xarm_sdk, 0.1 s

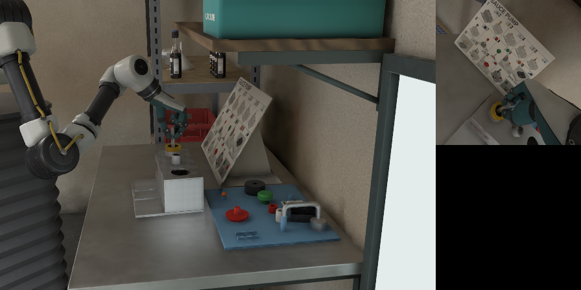R 392 -331 161, 4 1 -100, 91 -42 3, 3, tips 15 37 124, 24 56 126, 6 54 125, -10 43 56, -22 42 51. Base. Camera -487 -1278 517, 72 63 -29, 66 -75 0
arm.set_servo_cartesian([392.1, -331.2, 161.5, 178.3, -1.4, 65.4])
arm.set_gripper_position(23)
arm.move_thumb(14.7, 37.5, 124.5)
arm.move_index(24.1, 56.0, 125.7)
arm.move_middle(6.0, 54.1, 125.0)
arm.move_ring(-10.1, 43.0, 56.0)
arm.move_little(-21.9, 41.7, 51.0)
base.move(0.0, 0.0, 0.0)

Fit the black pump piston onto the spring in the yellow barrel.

arm.set_servo_cartesian([392.0, -331.3, 162.0, 178.3, -1.4, 65.4])
arm.set_gripper_position(72)
arm.move_thumb(14.8, 33.5, 124.4)
arm.move_index(24.0, 60.0, 125.6)
arm.move_middle(6.0, 58.1, 124.9)
arm.move_ring(-10.2, 43.3, 55.8)
arm.move_little(-21.4, 41.4, 51.0)
